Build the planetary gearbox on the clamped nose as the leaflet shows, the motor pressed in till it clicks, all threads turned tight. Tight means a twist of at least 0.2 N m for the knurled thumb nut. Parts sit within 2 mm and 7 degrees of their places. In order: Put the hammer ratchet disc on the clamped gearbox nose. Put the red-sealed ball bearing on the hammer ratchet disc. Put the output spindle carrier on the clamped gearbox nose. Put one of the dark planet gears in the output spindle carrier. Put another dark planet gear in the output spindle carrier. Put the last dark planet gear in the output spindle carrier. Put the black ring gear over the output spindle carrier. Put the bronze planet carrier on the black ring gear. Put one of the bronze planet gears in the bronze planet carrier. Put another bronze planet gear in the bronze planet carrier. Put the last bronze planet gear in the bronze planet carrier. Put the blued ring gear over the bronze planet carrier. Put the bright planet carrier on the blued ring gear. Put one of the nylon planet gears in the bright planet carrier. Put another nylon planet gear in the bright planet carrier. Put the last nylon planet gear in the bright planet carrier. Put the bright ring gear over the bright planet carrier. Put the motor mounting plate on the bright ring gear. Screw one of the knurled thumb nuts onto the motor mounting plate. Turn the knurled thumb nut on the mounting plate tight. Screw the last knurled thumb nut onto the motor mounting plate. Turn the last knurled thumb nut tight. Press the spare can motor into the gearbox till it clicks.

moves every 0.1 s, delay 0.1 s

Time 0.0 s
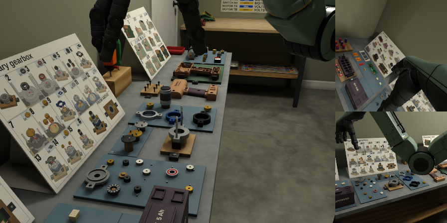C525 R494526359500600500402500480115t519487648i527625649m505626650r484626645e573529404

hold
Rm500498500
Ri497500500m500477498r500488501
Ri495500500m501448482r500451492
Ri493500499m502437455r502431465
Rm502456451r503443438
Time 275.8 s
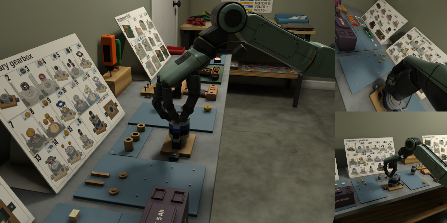C525 R506583422500600499401500483003t524545647i529559646m507577650r487549572e615555441

R498500506501520500500t498529487i498490496r500501497
R498500506501520500500
R499501507501520500500t499531486i497490496m497476489r500501498
R499501507501520500500
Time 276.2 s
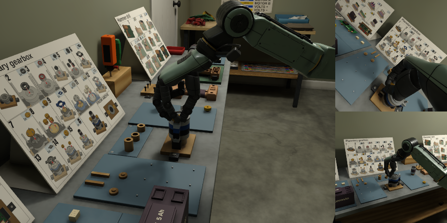C525 R506583422500600499401500511004t523544647i529557646m510577650r487550569e616555439

R500501508501521500500
R500501509501521499500t500532486m498475489r499501499
R501501509501518499500t503534484m498477490
R502502509501511499500t502534484i498490495m499477490
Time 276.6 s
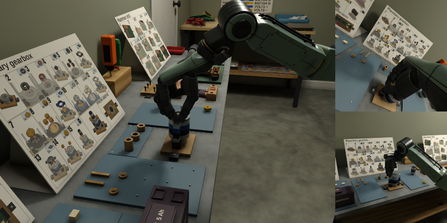C525 R505582422499600499408500538000t524549646i529557647m507575650r486551567e613554437

Rt500530486
hold
hold
Rt499520491i496492496m498486494
Rt499505498i498497499m499497499
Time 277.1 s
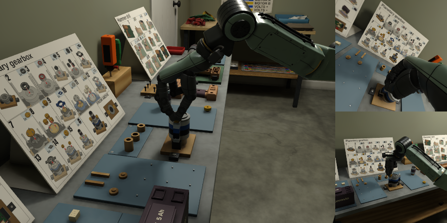C525 R505582423499600499409500541000t526548647i532560648m509574650r486551567e612554437

Rt500499500i500499499m500501500
hold
Rt499500500i500499499m500501500
Rt498499500i499499499
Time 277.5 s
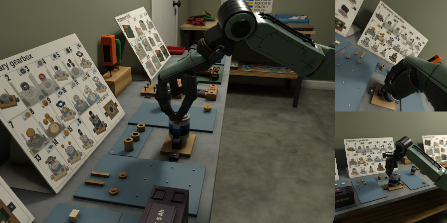C525 R505582423500600499409500542003t528547647i533562648m509577651r486551567e612554437

Rt498496500i499501499m500503500
Rt495489501i500510500m500507499r500498504
Rt492483502i499518501m500510499r500499506
Rt490483502i497522502m499505500r501499506
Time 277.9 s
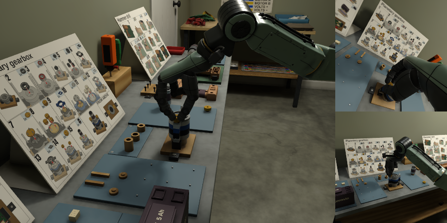C525 R506583423500600500409500542021t523537647i533571648m509584650r486550571e613554437

Rt495492501i496518501m499500500r501499507
Rt499500501i498505501m500497500r500499506
Rt501503500i500497501m500497500
Ri501494501m500497500r500500502
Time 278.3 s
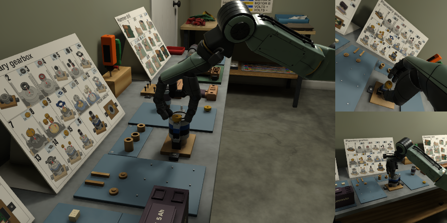C525 R506583424500600500409500542034t519530649i530584650m508583650r486549578e613554437

hold
hold
Rm500498500
hold
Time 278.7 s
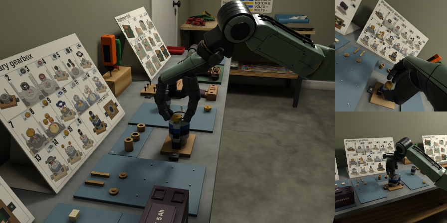C525 R506583424500600500409500542030t519531648i531581650m508581650r487549579e613554437

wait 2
Rt500501501i500498500
Rt500502500m500497499
R500500500500496500500t501508498i500495499m500495498r500500498
R500500500500483500500t500501500i500500499m500498500r500500501
R501500500500472500500i500501500m500499500
R501499500499468501500
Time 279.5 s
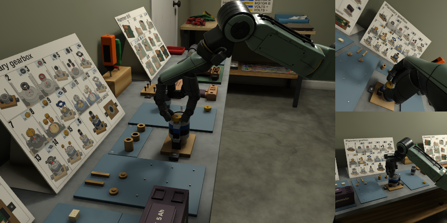C525 R506583424501600500403501526024t520535648i531578649m508579650r487549579e615555439

R500500501499467500500
R499500501500468500500
R499500499500470501500
R501500496499476501500
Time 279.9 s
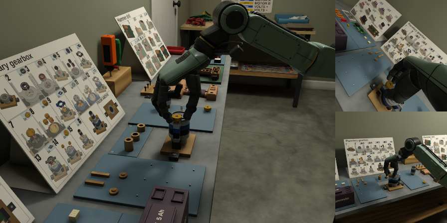C525 R506583424501600501401501483026t519533649i531579650m508579650r487549580e615555441

R501500496499483500500
R501499498
hold
hold
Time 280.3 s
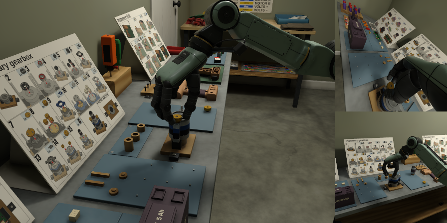C525 R506583423500600500409500458026t519533649i531579650m508579650r487549580e612554442

R500500500500500500500t500502500i500499500m500499500
Rt500505500i500496500m500496500
Rt500506500i500495500m500495500
Rt500505500i500495500m500498500
Rt500500499i500495500m500501500
